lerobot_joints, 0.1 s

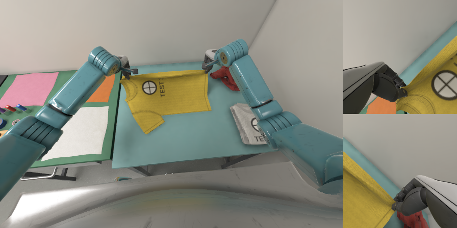R joints 40 22 -24 90 16 -71 23, 619 -234 127, 14 0 -99, 99 0 14, 0, tips 16 36 125, 21 51 126, 6 49 125. L joints 52 23 -47 87 17 -72 44, 620 151 126, 14 0 -99, -99 0 -14, 0, tips 14 -36 125, 21 -50 125, 3 -48 125. Torso joints 339. Base. Head -6 60. Camera 123 -7 578, 50 -5 -87, -10 -99 0
{"right_j1.pos": 40.3, "right_j2.pos": 22.0, "right_j3.pos": -23.7, "right_j4.pos": 89.7, "right_j5.pos": 16.3, "right_j6.pos": -71.4, "right_j7.pos": 23.3, "right_grip.pos": 0, "right_thumb_x.pos": 16.2, "right_thumb_y.pos": 35.7, "right_thumb_z.pos": 124.8, "right_index_x.pos": 21.2, "right_index_y.pos": 50.8, "right_index_z.pos": 125.8, "right_middle_x.pos": 6.0, "right_middle_y.pos": 48.9, "right_middle_z.pos": 124.5, "left_j1.pos": 51.5, "left_j2.pos": 22.6, "left_j3.pos": -47.2, "left_j4.pos": 87.2, "left_j5.pos": 16.7, "left_j6.pos": -71.6, "left_j7.pos": 43.6, "left_grip.pos": 0, "left_thumb_x.pos": 14.1, "left_thumb_y.pos": -35.8, "left_thumb_z.pos": 124.8, "left_index_x.pos": 21.2, "left_index_y.pos": -49.8, "left_index_z.pos": 125.4, "left_middle_x.pos": 3.5, "left_middle_y.pos": -48.3, "left_middle_z.pos": 125.3, "t1.pos": 339.2, "forward.pos": 0.0, "left.pos": 0.0, "turn_left.pos": 0.0, "pan.pos": -6.0, "tilt.pos": 60.1}

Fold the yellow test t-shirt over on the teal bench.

{"right_j1.pos": 42.4, "right_j2.pos": 22.2, "right_j3.pos": -23.1, "right_j4.pos": 92.0, "right_j5.pos": 16.3, "right_j6.pos": -73.3, "right_j7.pos": 23.4, "right_grip.pos": 0, "right_thumb_x.pos": 20.1, "right_thumb_y.pos": 76.3, "right_thumb_z.pos": 102.3, "right_index_x.pos": 18.2, "right_index_y.pos": 22.9, "right_index_z.pos": 110.5, "right_middle_x.pos": 5.1, "right_middle_y.pos": 37.3, "right_middle_z.pos": 117.0, "left_j1.pos": 54.2, "left_j2.pos": 23.5, "left_j3.pos": -47.5, "left_j4.pos": 89.7, "left_j5.pos": 17.1, "left_j6.pos": -73.4, "left_j7.pos": 44.3, "left_grip.pos": 0, "left_thumb_x.pos": 20.7, "left_thumb_y.pos": -76.8, "left_thumb_z.pos": 103.0, "left_index_x.pos": 18.2, "left_index_y.pos": -24.0, "left_index_z.pos": 110.8, "left_middle_x.pos": 5.2, "left_middle_y.pos": -35.4, "left_middle_z.pos": 117.4, "t1.pos": 338.2, "forward.pos": 0.0, "left.pos": 0.0, "turn_left.pos": 0.0, "pan.pos": -6.0, "tilt.pos": 60.1}
